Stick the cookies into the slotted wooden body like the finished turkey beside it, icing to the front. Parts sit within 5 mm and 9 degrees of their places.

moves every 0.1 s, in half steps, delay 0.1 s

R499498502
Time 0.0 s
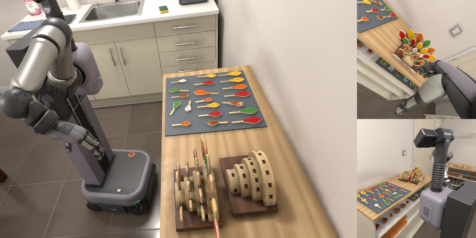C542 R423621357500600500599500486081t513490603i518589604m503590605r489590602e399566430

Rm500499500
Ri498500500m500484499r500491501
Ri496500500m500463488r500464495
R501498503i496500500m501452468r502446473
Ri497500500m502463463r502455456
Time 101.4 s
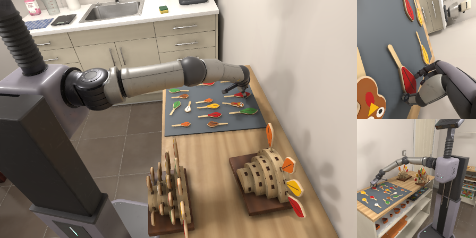C542 R560675476534594501498500600026t513512604i512565605m505536562r492534555e499598408

Rt501511499i501490499m500500497
Rt501511499r500500497
Rt501513498i501488498m500500497
Rm500500497r500500498
Rt500511499i501489499r500500498
Rt500507499i501493499m500500497r500500498
Rt500505500i501495500r500500498
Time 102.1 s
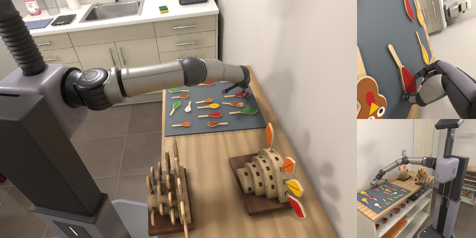C542 R560675476534594501498500600025t512513604i512565605m505536557r492534551e499598408

Ri501494499m500501498
R497496501m500501500r500501499
R497490501
R498480499
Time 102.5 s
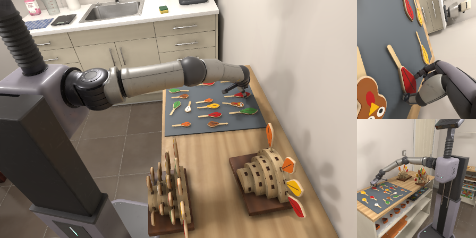C542 R560674476534594501498500600026t512512605i513564605m505537555r492535550e499598408

R496468498
R496458498
R496450498
R495444493497498496500t501507499i500495500
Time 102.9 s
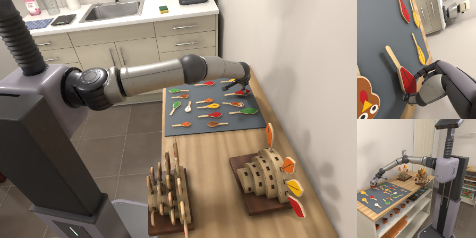C542 R560669476534594501498500600026t512512605i513564605m505537556r492535550e500594406

R491436482492492489500
R487440464487484478500
R481454448479476465500
R476470436475470456500t501507499i501492499
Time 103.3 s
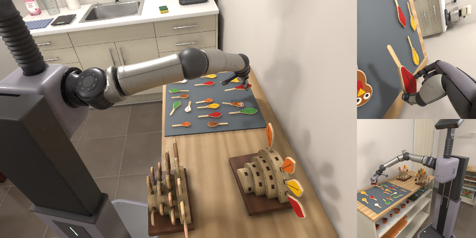C542 R559660472544590498491507599025t513513604i512565606m505538556r492535550e500585399

R473478428472466453500t500508499i501491499r500500499
R472482421471464450500t500509499i501490498m500500499
R473484411471464452500t500510499i501489498m500500498r500501498
R472486403471464452500t500512498i501488498
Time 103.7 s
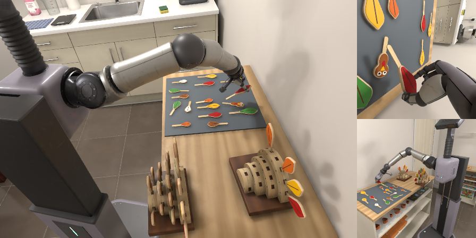C542 R555657460567574497476526594025t513513605i512564605m505538555r492535549e497570396

R472486399471466452500t501513498m500500498
R471488398471466452500
R470488400470466449500
R471488402470466449500
